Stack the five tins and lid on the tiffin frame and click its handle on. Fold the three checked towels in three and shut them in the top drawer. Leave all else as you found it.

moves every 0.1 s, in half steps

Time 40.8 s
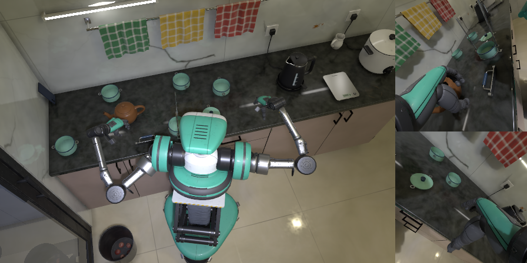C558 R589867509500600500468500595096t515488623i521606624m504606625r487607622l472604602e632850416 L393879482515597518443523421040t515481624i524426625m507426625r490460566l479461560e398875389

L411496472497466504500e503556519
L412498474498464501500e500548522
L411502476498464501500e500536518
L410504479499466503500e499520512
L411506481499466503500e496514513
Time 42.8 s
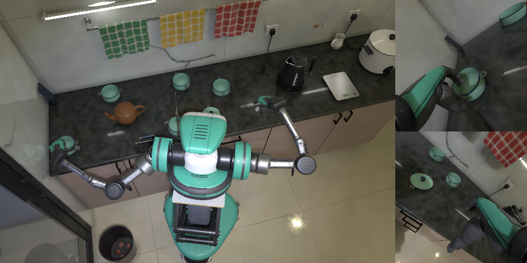C558 R589867509500600500468500595096t515488623i521606624m504606625r487607622l472604602e632851416 L309899463490597520547522415040t515481624i524426625m506426625r490460566l479461560e394884398

L498556501
L500544500
L500530500
L500518500
L500508500
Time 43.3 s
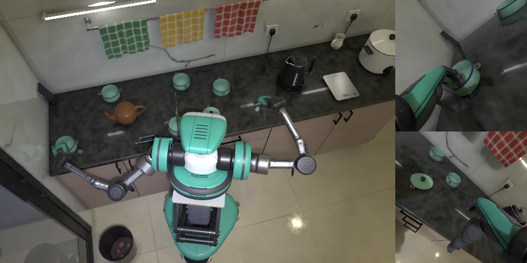C558 R589867509500600500468500595096t515488623i521606624m504606625r487607622l472604602e632851416 L309909463490597520547522415040t515481624i524426625m506426625r490460566l479461560e396889398

hold
hold
Lt500496500i500504500m500504500
Lt500495500i500505500m500505500
Lt500495500i500505500m500505500
Lt500496500i500506500m500505500
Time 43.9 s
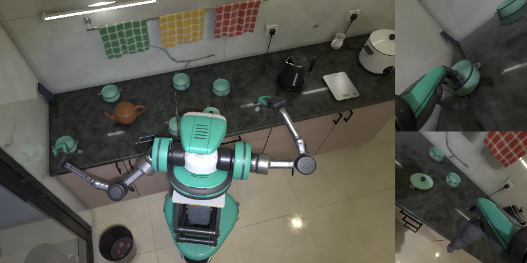C558 R589867509500600500468500595096t515488623i521606624m504606625r487607622l472604602e632851416 L309909463490597520547522415030t515476624i524431626m506431625r490460566l479461560e396889398

Lt500497500i500505500m500505500
Lt500496500i500506500m500505500
Lt500496500i500506500m500505500
Lt500496500i500506500m500505500
Lt500496500i500506500m500505500
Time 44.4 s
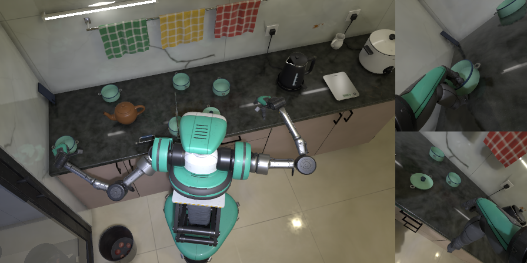C558 R589867509500600500468500595096t515488623i521606624m504606625r487607622l472604602e632851416 L309909463490597520547522415016t515470624i524440626m506439626r490460566l479461560e396889398

Lt500496500i500506500m500505500
Lt500496500i500506500m500506500
Lt500496500i500506500m500506500
Lt500496500m500506499
Lt500495500m500501499
